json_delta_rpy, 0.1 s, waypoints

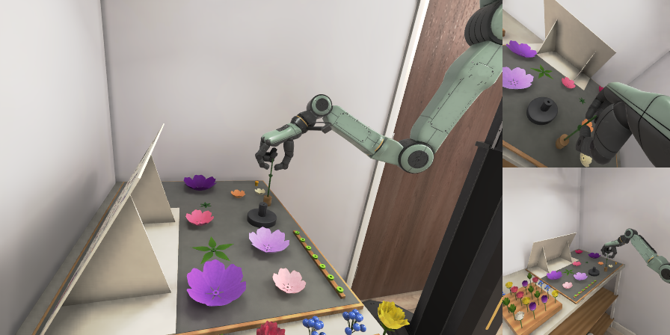R 650 56 139, 11 4 -99, 92 37 12, 7, tips 22 38 129, 24 75 130, 8 52 89, -14 48 80. Base. Camera 640 836 391, 9 -95 -31, -99 -13 9

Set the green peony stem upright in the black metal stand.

{"arm": {"position": {"x": 0.1, "y": -0.1, "z": 0.1}, "rotation": {"roll": -0.1, "pitch": 0.4, "yaw": -0.2}, "grip": 0.00, "thumb": {"thumb_x": 0.0, "thumb_y": 5.0, "thumb_z": 0.0}, "index": {"index_x": 1.0, "index_y": -5.0, "index_z": 0.0}, "middle": {"middle_x": -0.1, "middle_y": 0.1, "middle_z": 0.1}, "ring": {"ring_x": -0.5, "ring_y": 0.1, "ring_z": -0.3}}}
